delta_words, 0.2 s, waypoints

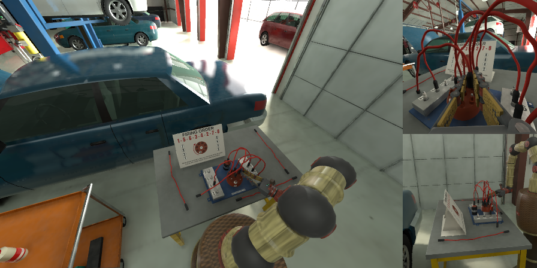R 299 852 456, -71 9 69, 70 2 72, 17. Base. Camera 1010, 0 71 70, 100 0 0

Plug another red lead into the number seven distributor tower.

R right 1 down 7 away 1 tipaway 1 tipleft 1 close 17 B500500500
